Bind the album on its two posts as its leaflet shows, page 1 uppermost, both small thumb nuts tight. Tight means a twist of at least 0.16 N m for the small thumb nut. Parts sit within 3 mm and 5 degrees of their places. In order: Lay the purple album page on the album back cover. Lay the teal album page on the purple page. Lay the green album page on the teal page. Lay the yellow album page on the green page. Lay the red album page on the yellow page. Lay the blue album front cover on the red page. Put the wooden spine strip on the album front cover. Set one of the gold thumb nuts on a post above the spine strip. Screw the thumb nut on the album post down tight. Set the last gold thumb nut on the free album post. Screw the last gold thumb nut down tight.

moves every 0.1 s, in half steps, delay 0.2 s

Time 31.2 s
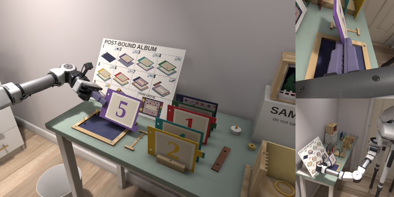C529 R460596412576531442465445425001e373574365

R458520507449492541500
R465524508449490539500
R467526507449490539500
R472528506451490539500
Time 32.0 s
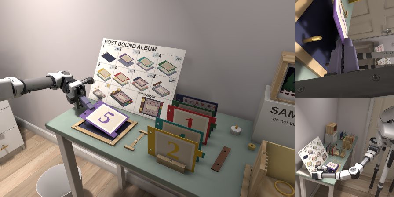C529 R446604415569526432513404477001e377565372

hold
hold
R498500499500500500500
hold
hold
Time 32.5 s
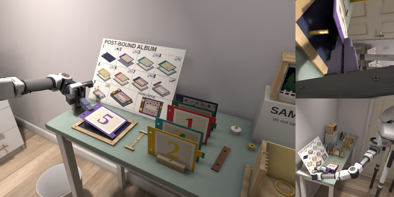C529 R445606415569524431521403487001e378565373

R500504500
R498508499502500501500
R498508499
R498506499502500501528
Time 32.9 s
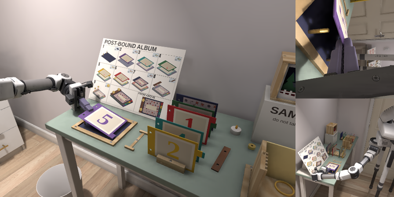C529 R444606415569524431521403487001e377565373

hold
hold
hold
hold
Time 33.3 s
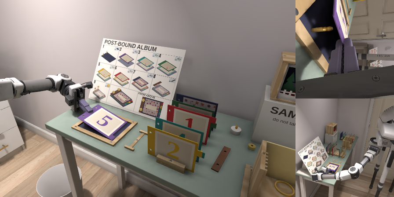C529 R444607415568526432522403486007e377565373

hold
R497500503
R488500508
R480500512
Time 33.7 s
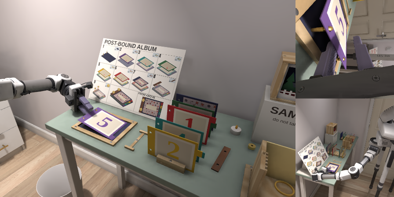C529 R444607415568526432522404486029e377565373

R477498513
R482500509
R491500505
R502500499
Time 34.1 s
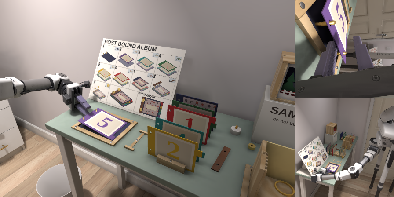C529 R440607417568526432522404486029e378565373

R507500496
R507500496
hold
R498492501
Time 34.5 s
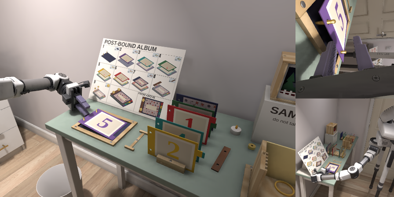C529 R440607417568526432522404486029e378565373

R495482504
R493480504
hold
hold
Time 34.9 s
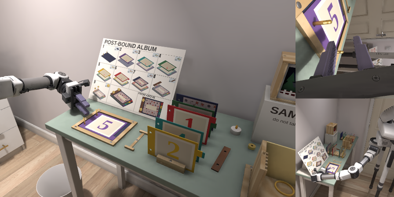C529 R440605417568526432522404486029e378564373

hold
R503478497511504489497
R510456493523506479500
R537448475539508468500
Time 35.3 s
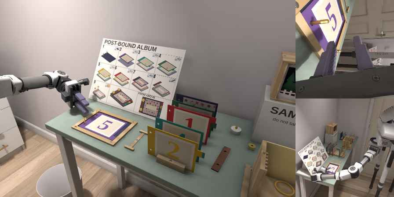C529 R440604417568526432522403486029e377563373

R568456454546506464500
R589468440551506461500
R597478438553506460500e474534459
R600492441553506460500e489544468
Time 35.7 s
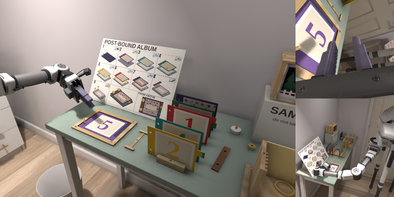C529 R447596413570528435503407463026e371563368

R602504443553506460500e503556474
R604512442553508458500e511566474
R604514442553508458500
R605514444553508458500
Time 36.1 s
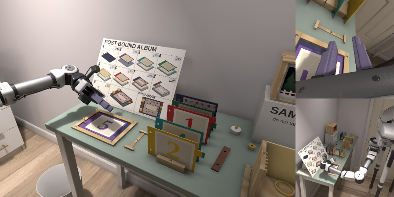C529 R469594399576532443475433430026e368571361

R605516444551508459500
R601514445549508461500
R592512450546506464500
R570508462536504473500
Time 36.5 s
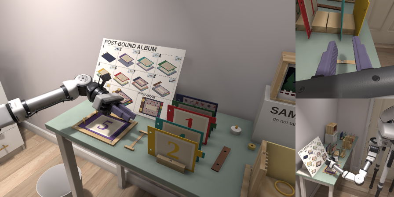C529 R490597388581529449456472415026e374585358

R545506475524502483500
R522504488512502490500
hold
hold
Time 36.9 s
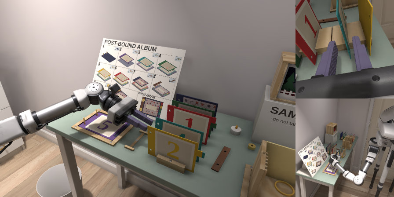C529 R502599381584526453451499413026e380595355

hold
R502502499
R507504496
R516510491
R523512487
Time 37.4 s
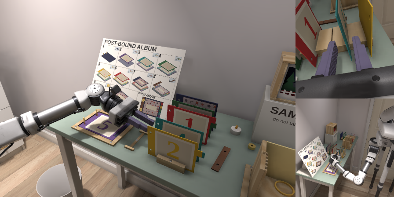C529 R503599381584526452451500413026e381596355

R527514484
R525514485
R520512488
R513508494500498500474
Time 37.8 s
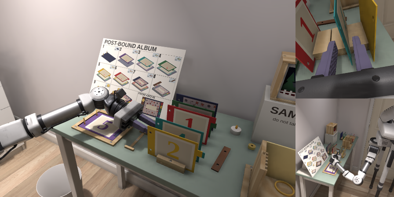C529 R507601378584526452450500413026e383597355

R506504498
hold
hold
hold
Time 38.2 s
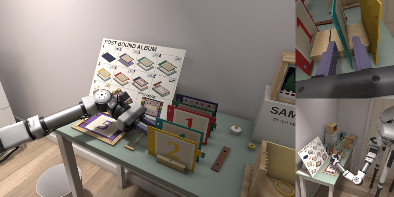C529 R510603377584526453451500413026e384598355

hold
hold
R502500501500500500500
R501500502
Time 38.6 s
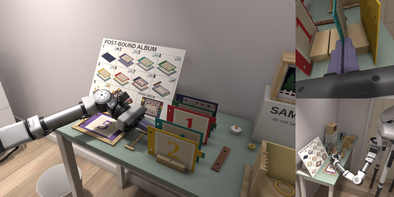C529 R510603377584526453451500413001e384598355

R497496503
R488490508
R475482515
R463476523
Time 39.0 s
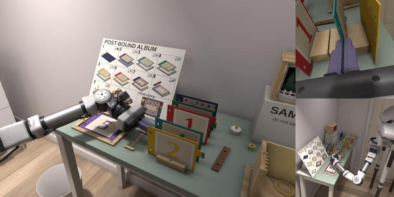C529 R509602377584526452451500413001e384598356

R445476532
R425476544
R405478553
R392482561
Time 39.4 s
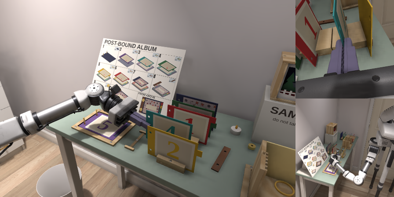C529 R500598382584526452451500413001e381595355

R389484562499500502500
R394486560495500505500
R405492553484500511500
R420498547474498518500
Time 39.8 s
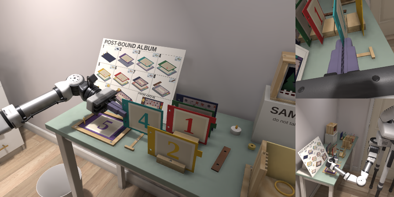C529 R479594394584526453451499413001e373591352

R436504539462498529500
R447510533456498537500
R454514529451496541500
R458514526447496542500
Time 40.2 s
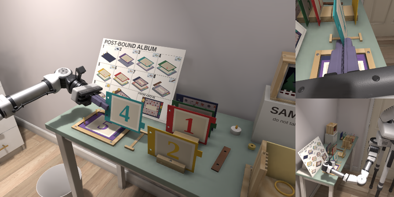C529 R464594403581529449455475415001e369583354

R459514526447496542500
R459514526447494542500e510452537
R461518523447492540500e512458534
R464520520447492540500
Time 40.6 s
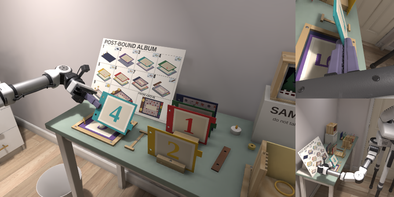C529 R455596409574531440470435430001e370573362

R470524519449492539500
R473526516449490541500
R475528515451488539500
R478526512454490536500
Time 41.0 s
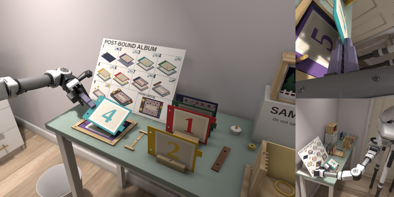C529 R448600413570527434496410458001e373566369

R486520510466492526500
R491514505478496519500
R494506502490498509500
R498502501
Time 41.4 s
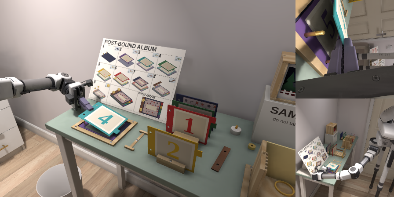C529 R445605415569524432517403484001e377564372

hold
hold
R500502500
R498506501
R498508501502498501500
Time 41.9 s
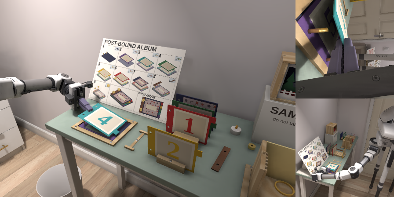C529 R444606415569524431521403488001e377564373

R498508501502498501526
R498506499
hold
hold
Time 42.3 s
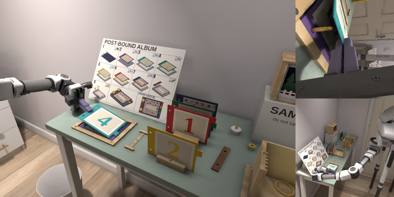C529 R444607415569525432522403487001e377565373

hold
hold
hold
hold
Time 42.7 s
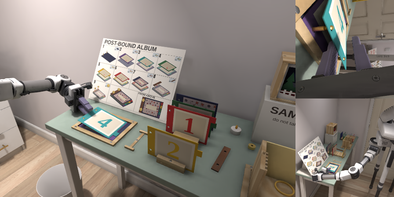C529 R444607415569525432522403487027e377565372

hold
R493500504
R484500511
R479500514
R478498512
R485500506
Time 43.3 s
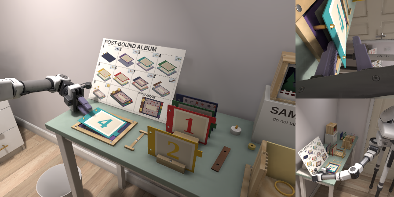C529 R442607416569525432522403487027e377565373

R494500502
R504500499
R510500497
hold
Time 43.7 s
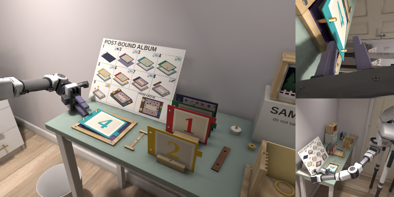C529 R439607418569525432522403487027e378565373

R501496498
R496488501
R493480504
R495484504
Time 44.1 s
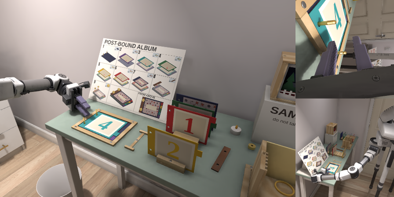C529 R440607417569525432522403487027e378565373

hold
hold
hold
R501478498510504491500
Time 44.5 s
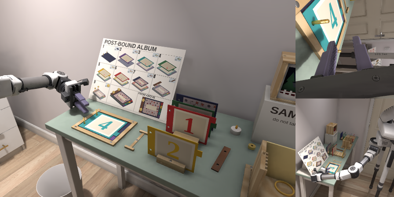C529 R439604418569525432522403487027e377563373

R509456493522508481500
R533440478534514480500e474470489
R562440460541516484500
R582442450546518487500
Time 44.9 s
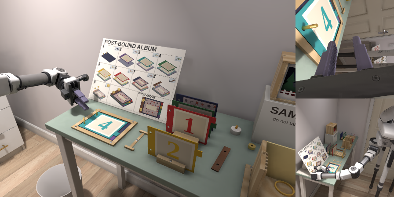C529 R441599417569526432514404477027e376562372

R590448450548520487500
R599458460548522487500
R607470472550522484500
R615484489551522482500e536488532
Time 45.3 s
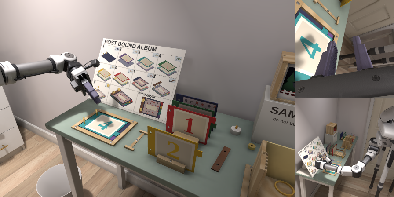C529 R457588407562541434500415447027e371556370

R618494500552522479500e548492539
R622502507554522479500e560496544
R625504511554522479500e566502542
R628504512554522479500e572498542
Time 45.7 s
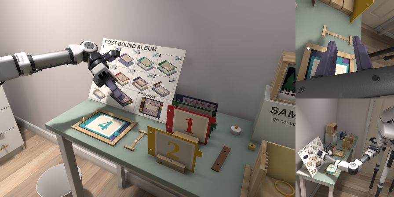C529 R480585405558556442480440422027e377553376

R628502512552522479500e573494540
R622502512550522480500
R611502513547518481500
R584502510536514486500
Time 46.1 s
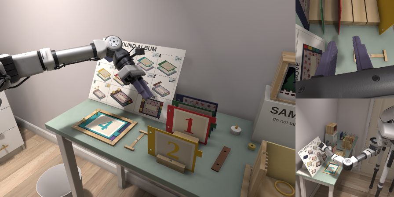C529 R505586408559567455460475412027e391552385

R554502508524508489500
R526502505
hold
R501500502500500500500
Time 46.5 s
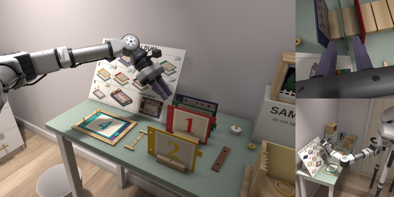C529 R520586409562570465451499413027e402552389

hold
hold
R503506497
R509510495
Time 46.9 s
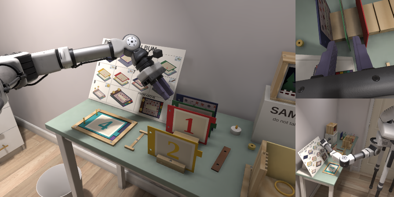C529 R521586409562570465451500413027e403552389

R518518491
R525526487
R529530484
R527530484
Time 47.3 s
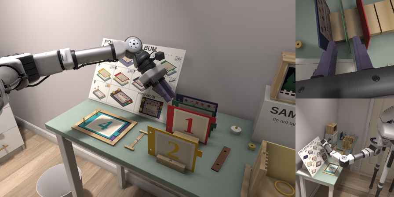C529 R523588408562570465451500413027e404553390

R520522490
R515514494500500500473
R508506498
hold
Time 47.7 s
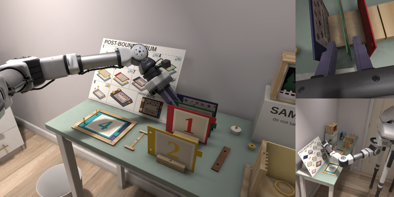C529 R528593406562570465451500413027e408555390

hold
hold
hold
R500498500
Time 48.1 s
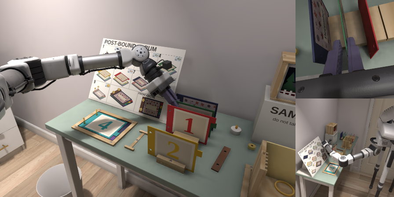C529 R529594405562570465451500413003e409556390

R500488500
R498476501
R484464509
R464458520
